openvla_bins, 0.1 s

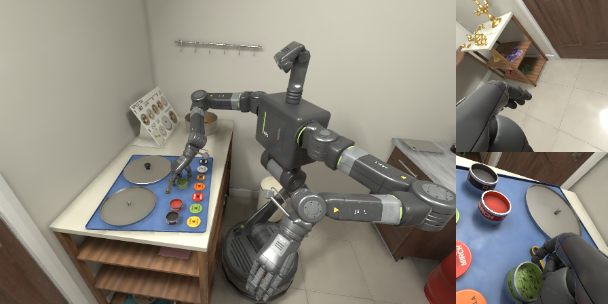R -226 145 1050, -5 83 55, -78 31 -54, 42, tips 15 8 124, 14 86 125, 6 43 74, -10 41 66, -21 40 60. L 100 321 578, -5 83 55, 72 -35 60, 96, tips 15 12 123, 21 -106 124, 4 -106 125, -13 -107 122, -28 -104 102. Base. Camera 747, 5 -84 -55

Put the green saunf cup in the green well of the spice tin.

128 129 128 128 128 128 112 128 128 128 128 128 128 128 128 128 128 128 128 128 128 128 128 128 128 128 128 128 255 128 128 128 128 128 128 128 128 128 128 128 128 128 128 128 128 128 128
